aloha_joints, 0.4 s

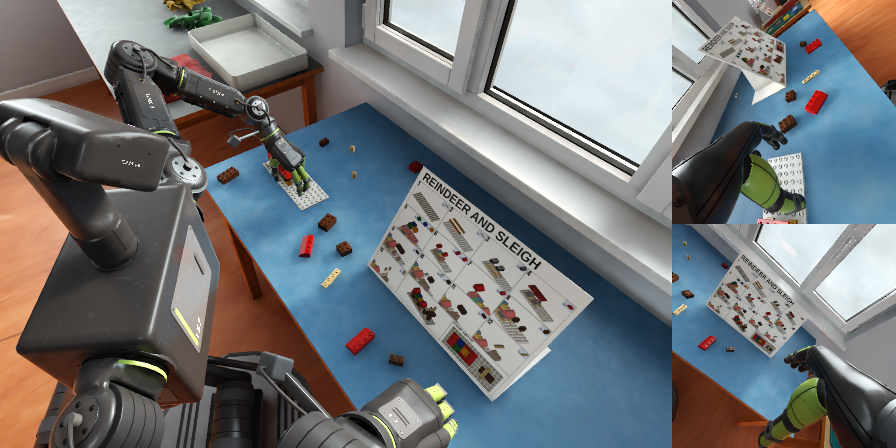R joints 108 72 -69 121 103 -83 19, 380 -243 337, 0 0 -100, 83 56 0, 96, tips 15 -12 123, 21 106 124, 4 106 125, -13 107 122, -28 104 102. L joints 50 122 -85 114 -35 39 98, 229 482 83, 0 0 -100, -78 63 0, 76, tips 15 -1 125, 24 -92 126, 6 -92 125, -10 -40 66, -22 -39 59. Torso joints 327. Base. Camera 316 -372 875, 3 66 -75, 100 -8 -2
[0.878, 2.137, -1.489, 1.993, -0.615, 0.675, 1.712, 0.79, 0.015, -0.001, 0.125, 0.024, -0.092, 0.126, 0.006, -0.092, 0.125, -0.010, -0.040, 0.066, -0.022, -0.039, 0.059, 1.879, 1.262, -1.213, 2.110, 1.797, -1.457, 0.337, 1.00, 0.015, -0.012, 0.123, 0.021, 0.106, 0.124, 0.004, 0.106, 0.125, -0.013, 0.107, 0.122, -0.028, 0.104, 0.102, 0.327, 0.000, 0.000, 0.000]

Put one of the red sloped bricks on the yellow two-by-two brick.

[0.855, 2.056, -1.412, 2.018, -0.677, 0.788, 1.625, 0.80, 0.015, -0.001, 0.125, 0.024, -0.093, 0.126, 0.006, -0.092, 0.125, -0.010, -0.040, 0.066, -0.021, -0.039, 0.059, 1.878, 1.262, -1.213, 2.111, 1.797, -1.457, 0.337, 1.00, 0.015, -0.012, 0.123, 0.021, 0.106, 0.124, 0.004, 0.106, 0.125, -0.013, 0.107, 0.122, -0.028, 0.104, 0.102, 0.327, 0.000, 0.000, 0.000]
